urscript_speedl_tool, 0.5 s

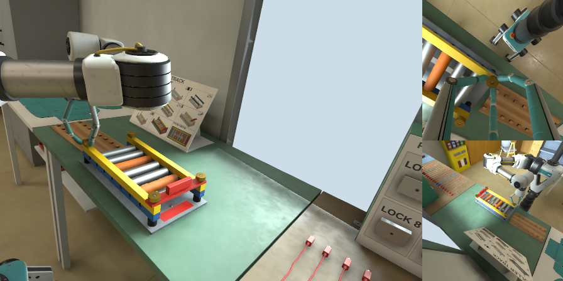R -355 367 722, 0 100 0, -81 0 59, 24, tips 0 -19 199, 15 10 200, -15 11 199. Base. Camera 453, 6 38 92, 99 -16 0

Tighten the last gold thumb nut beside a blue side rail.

speedl(in_tool([-0.001, -0.001, -0.003, 0.01, 0.00, -1.27]), a=5)
rq_move(208)
set_thumb([0.000, -0.007, 0.000])
set_index([0.009, 0.008, -0.001])
set_middle([-0.010, 0.005, -0.001])
set_base([0.000, 0.000, 0.000])
